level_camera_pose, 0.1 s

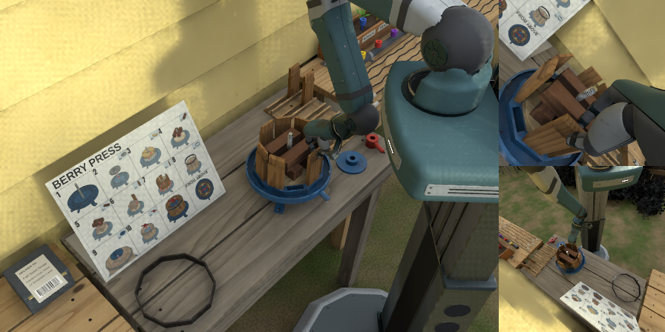R 173 983 973, 6 99 12, -70 -4 72, 0, tips 16 36 125, 16 56 126, 6 45 63. Base. Camera 1153, 0 73 68, 100 1 0
R543746493506599512430496572000t500500500i500500500m500500500 B500500500

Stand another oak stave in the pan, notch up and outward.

Rt501510497i502490497
